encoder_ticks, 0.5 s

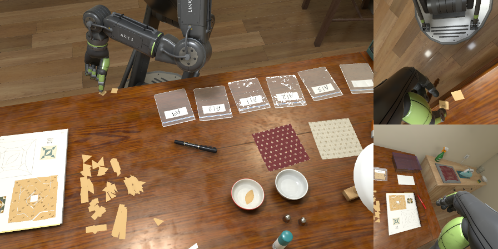R joints 126 5 -85 84 -91 95 -101, 450 72 514, 0 0 -100, 100 0 0, 96, tips 15 -12 123, 21 106 124, 4 106 125, -13 107 122, -28 104 102. L joints 26 22 -77 114 14 -94 -61, 317 61 7, 68 37 -63, 41 52 75, 13, tips 15 -27 124, 15 -66 125, 6 -44 74, -10 -40 66, -22 -39 59. Torso joints 459. Camera 749 675 846, -46 -30 -83, -55 83 0
3484,2103,1078,3000,1009,3124,895,96,15,-12,123,21,106,124,4,106,125,-13,107,122,-28,104,102,2348,2296,1169,3349,2204,982,1352,13,15,-27,124,15,-66,125,6,-44,74,-10,-40,66,-22,-39,59,459

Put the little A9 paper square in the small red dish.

3484,2103,1078,3000,1009,3124,895,96,15,-12,123,21,106,124,4,106,125,-13,107,122,-28,104,102,2343,2301,1165,3333,2198,1005,1351,13,15,-28,124,15,-67,125,6,-44,74,-10,-40,66,-22,-39,59,459
